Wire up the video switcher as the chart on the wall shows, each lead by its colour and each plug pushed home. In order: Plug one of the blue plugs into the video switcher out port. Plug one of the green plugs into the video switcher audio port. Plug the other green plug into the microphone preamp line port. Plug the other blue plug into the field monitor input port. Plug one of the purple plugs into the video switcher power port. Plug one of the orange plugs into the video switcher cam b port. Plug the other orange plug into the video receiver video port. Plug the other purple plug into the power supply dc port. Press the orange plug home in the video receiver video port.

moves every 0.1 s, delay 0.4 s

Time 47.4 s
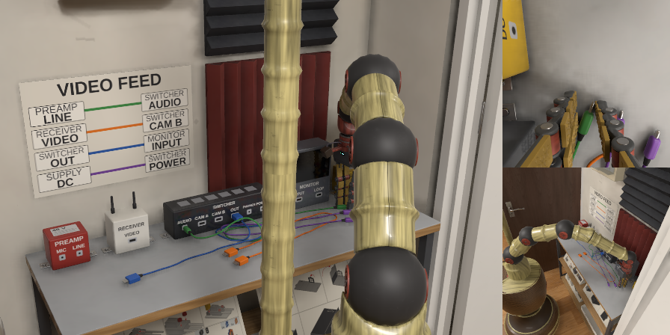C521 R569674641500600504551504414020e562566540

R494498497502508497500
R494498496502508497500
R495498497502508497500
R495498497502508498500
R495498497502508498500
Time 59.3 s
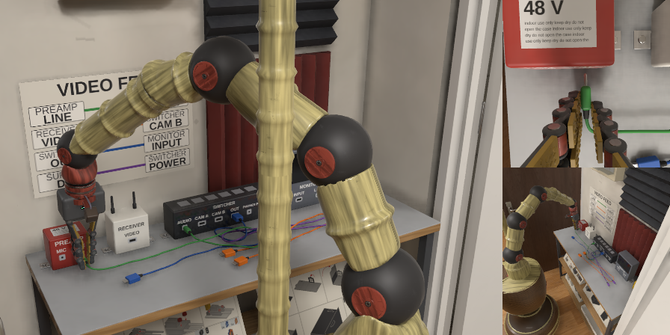C521 R406668548491598515585500553010e492550490

R497498506
R497499506
R497499506
R497499505
R496499507
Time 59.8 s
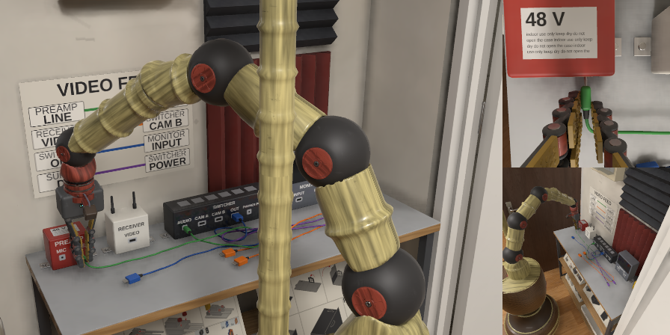C521 R404668550491598515585500553010e491552491

R495499508
R495499508
R495499508
R494499510
R500499500500500500500
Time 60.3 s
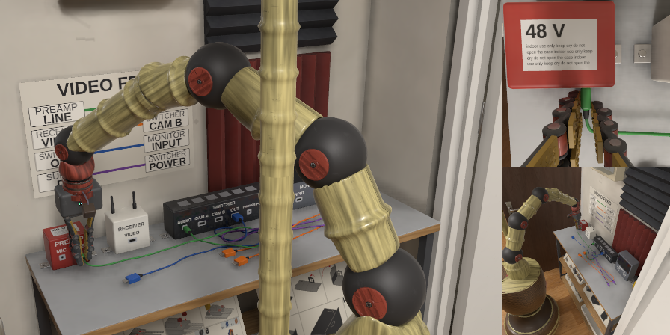C521 R403668552491599514585500553010e489553493

R501499499502500501500
R501499499502500502500
hold
R501498500
hold
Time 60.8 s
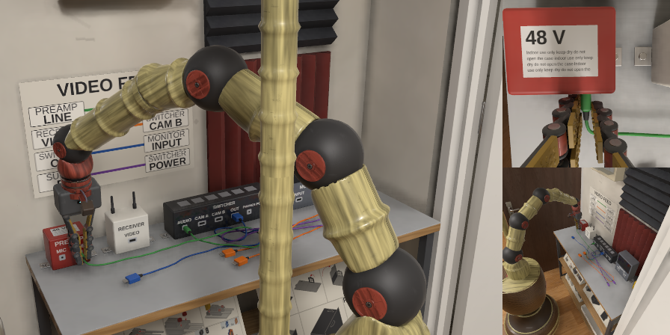C521 R403668552492599513585500553010e488555494

hold
R501498499501500501500
R502498498
hold
hold
hold
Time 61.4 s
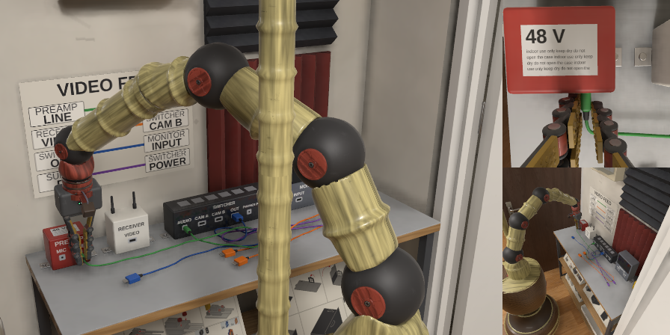C521 R403668552491599514585500553010e489553493

R502498498500500500514
hold
hold
hold
hold
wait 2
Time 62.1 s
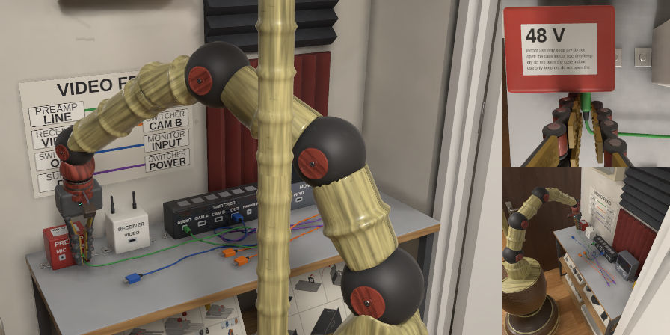C521 R403669552490598515585501553010e490553492

hold
R502495498
R505489494500499500500
R510483490501494501500
R518480488502484503500
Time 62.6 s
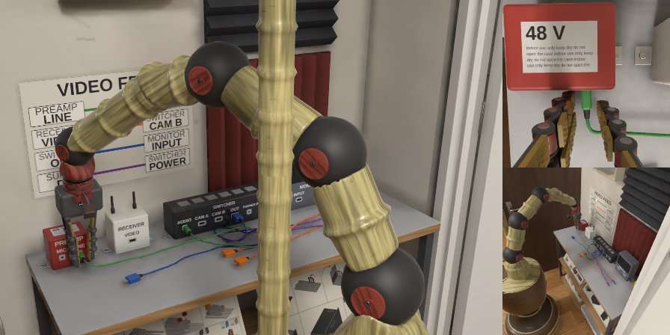C521 R403669552490598514585500553024e490553492

R523481488504476505512
R523485491507472507500
R521490494510470507500
R521495496511469504500
R521496497510469500500
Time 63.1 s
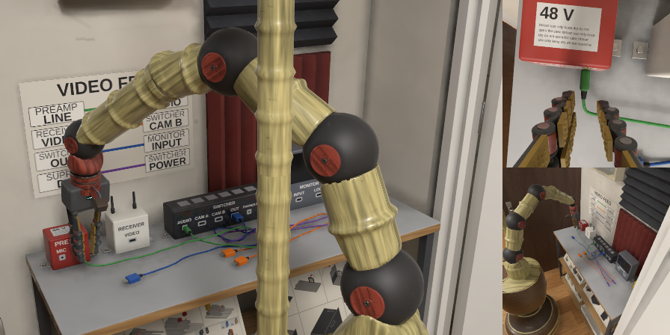C521 R408662548485598515575501566024e496547489

R521497498507469495500
R522498498503469491500
R521499497498469489500
R520499498495469490500
R520501498492469491500
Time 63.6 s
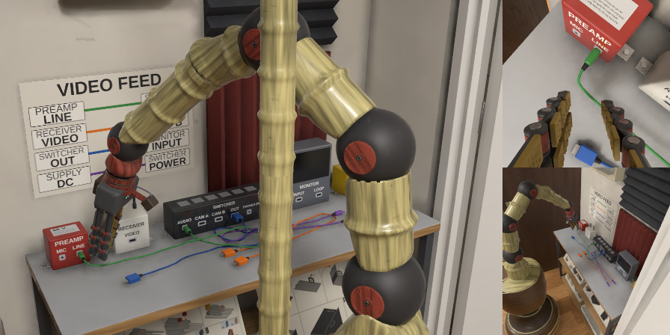C521 R420659545469593519528490595037e512537482

R520503497491470493500
R519505497493470497500
R518508497495473500500
R515512498497479502500
R509514498499486502500
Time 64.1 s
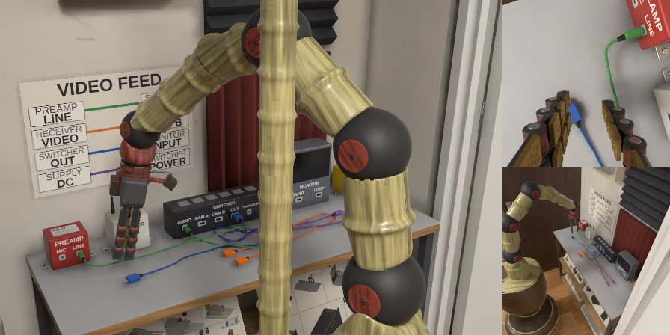C521 R430660544480598498470496595036e513537486

R504510499
R502504499
hold
hold
R501498500
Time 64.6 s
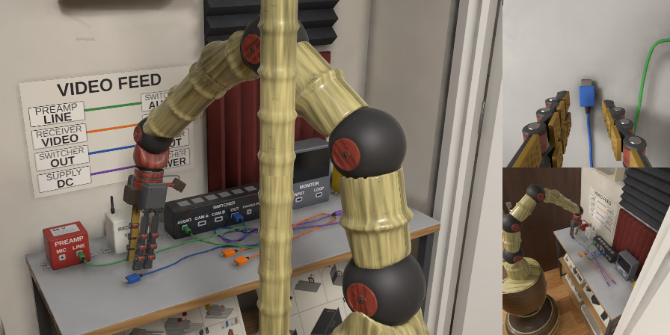C521 R437666543483597485436501577036e512541493

hold
R501499500
R501501500500499500500
R500503500
R500504500
R501504499501500501500
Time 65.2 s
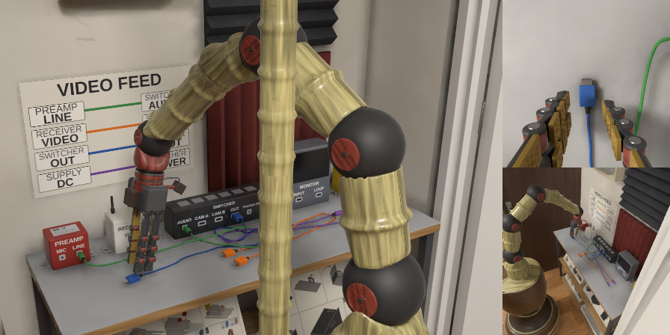C521 R437667543483597485436501577036e512541493

R501503499
R501503499
R501503500
R501504500
R501504500
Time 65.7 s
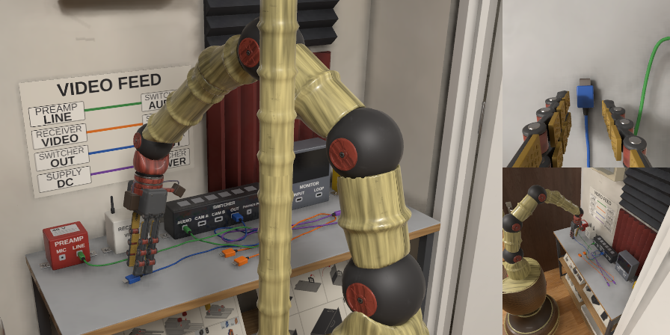C521 R437669543483597485435500576036e511542494

R501503499
R501502499
R501501499
R501502499
R501502499
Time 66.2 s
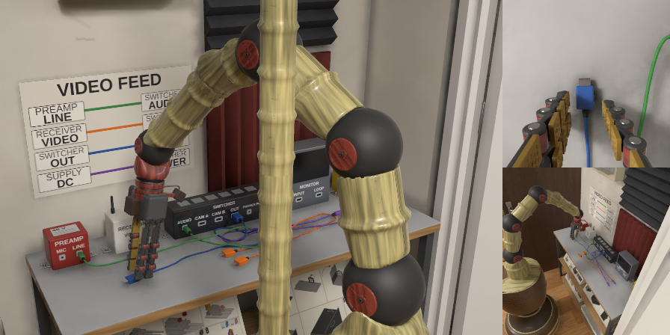C521 R437672544483597486435500576036e510544495

R501498499
hold
hold
hold
hold
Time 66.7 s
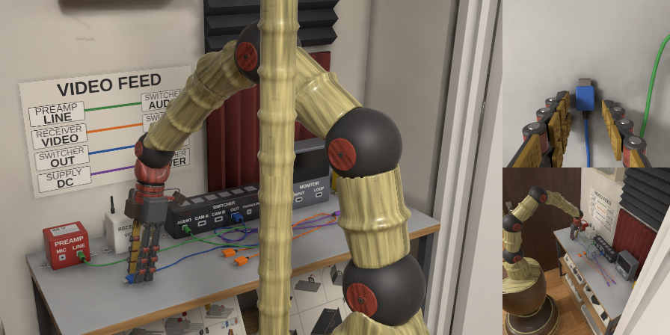C521 R437674543483597486435500576036e510544495

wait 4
R501498499500499500463
hold
R501498500500500500500
hold
hold
hold
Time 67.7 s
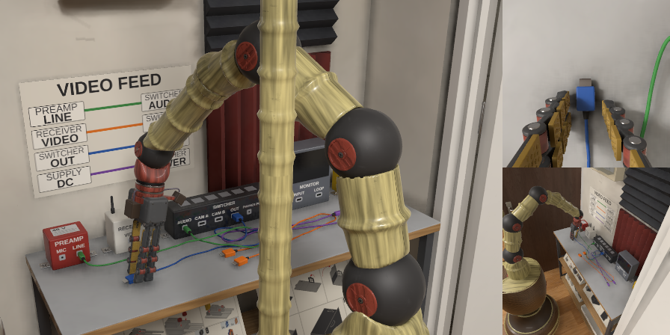C521 R437674543483597485435500576036e510544495

hold
hold
hold
hold
hold
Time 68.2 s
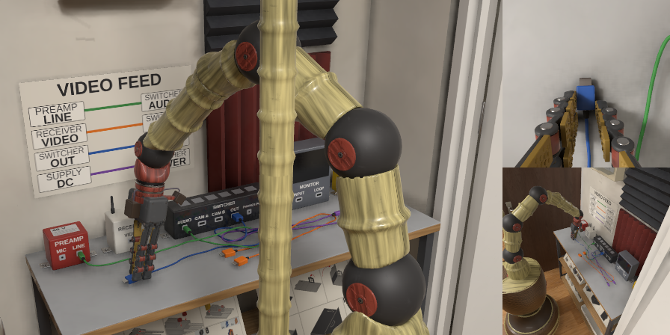C521 R437674543483597485435500576020e510544495

hold
R502494499
R502486499
R510476503502504501500
R524468510505509501500
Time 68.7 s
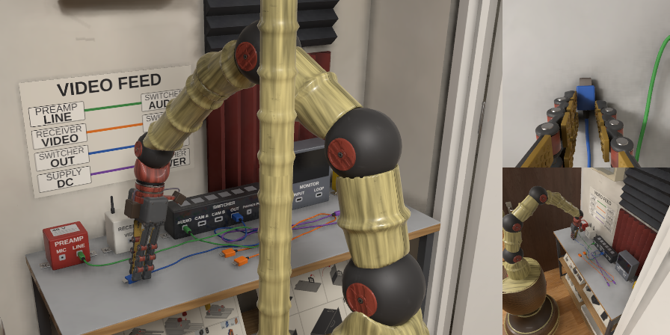C521 R437674543483597485435500576019e510544495

R535468514511513503500
R540476517517516507500
R542485518521518509500
R543490520522519509500
R545493520519519508500
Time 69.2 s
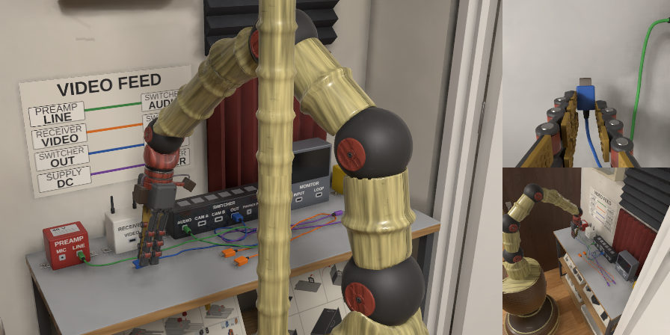C521 R443664546480598493442494581019e516539491

R549495521513519507500
R552496522507519505500
R555496523502520503500
R557496524499520503500
R557496524498520503500
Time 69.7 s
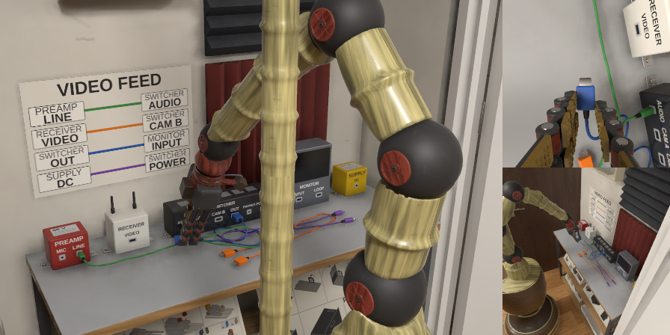C521 R467657556470589534475458587019e537529472

R558497523498520502500
R558497523499520502500
R557496524500520503500
R556496526500521503500
R555497528500521504500
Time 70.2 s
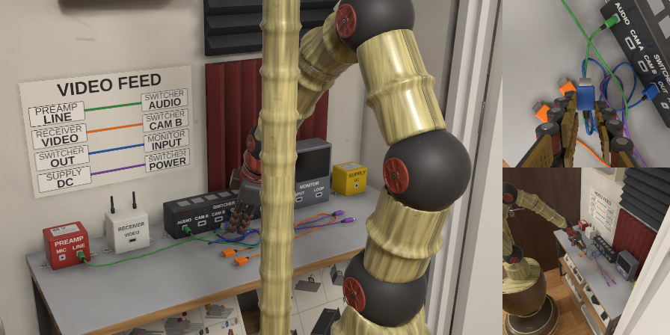C521 R495656568477586545510456589019e546527467

R553499531501521504500
R549500535499521505500
R544501540496521506500
R536503544491521507500
R524506548485519508500
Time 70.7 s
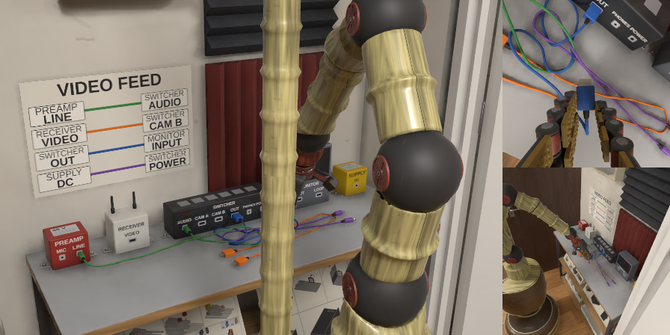C521 R525654581488586550545460580019e550527469

R513509550481516509500
R505512549481514508500
R499515544485512506500
R494517538492509504500
R492517530497506503500
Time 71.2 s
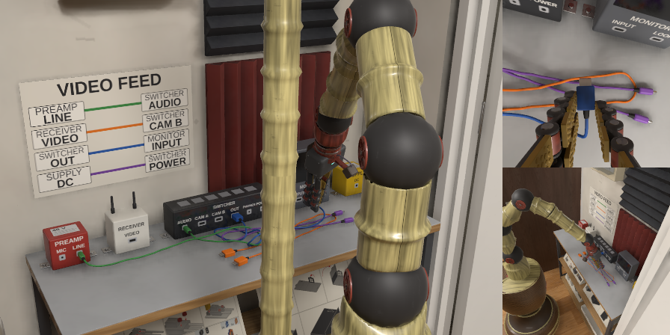C521 R543656604492592537575481563019e552532489

R492513520
R494509511
R497504505
R499500502
R499499500
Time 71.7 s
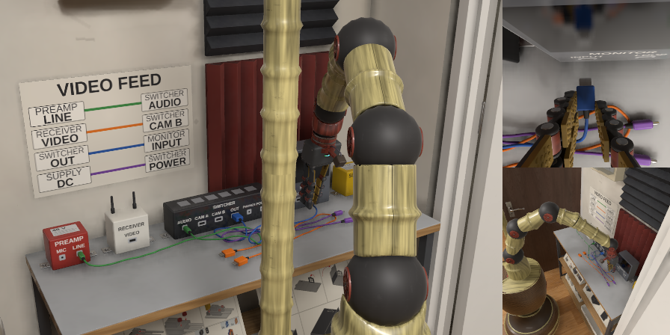C521 R541666626488597519586501551019e553546519

hold
hold
hold
hold
hold
